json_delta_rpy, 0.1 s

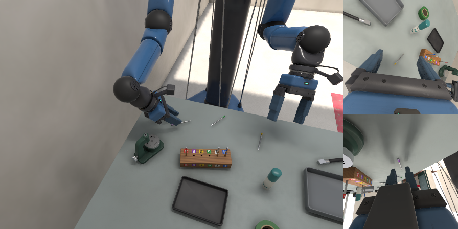R 533 -15 38, -38 47 -79, -78 -63 0, 26. L 463 320 114, 61 3 -79, 51 -77 37, 94. Camera 946 198 610, -56 -31 -76, -42 91 -6

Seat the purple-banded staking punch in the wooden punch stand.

{"right": {"position": {"x": 0.1, "y": -0.2, "z": -5.7}, "rotation": {"roll": 0.1, "pitch": -0.2, "yaw": 0.0}}}
